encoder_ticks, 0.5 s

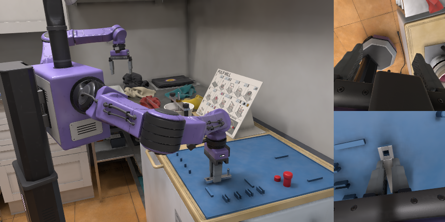R joints 147 91 15 116 55 89 -159, 394 -417 25, -1 0 -100, 35 94 0, 15. L joints 158 60 32 99 82 112 -148, 470 381 291, 0 0 -100, 71 -70 0, 94. Torso joints 688. Base. Camera -233 -1010 567, 55 77 -32, 80 -60 -5
3723,3089,2221,3370,2670,3066,240,15,3844,2732,2407,3177,2979,3319,366,94,688,0,0,2048

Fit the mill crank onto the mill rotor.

3761,2968,2330,3410,2782,3165,486,0,3844,2732,2407,3176,2979,3319,365,94,688,0,0,2048
